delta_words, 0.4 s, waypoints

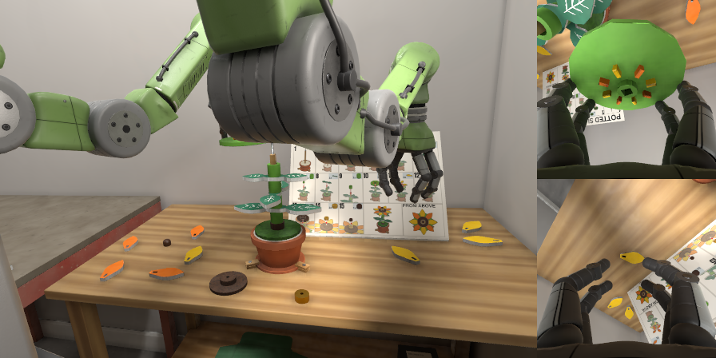R 283 224 661, 0 100 0, -52 0 85, 45, tips 18 -30 147, 18 31 147, -18 30 147, -18 -30 146. L -54 97 834, 24 91 34, -82 0 58, 126, tips 19 78 145, 18 -76 145, -18 -58 151, -18 55 151. Base. Camera 402, -2 26 97, 100 7 0

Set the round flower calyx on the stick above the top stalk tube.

R down 1 open 1t500500500i500500500m500500500r500500500 L right 2 up 30 near 26 tipnear 1 close 3t500486505i500520506m500503501r500500500 B500500500
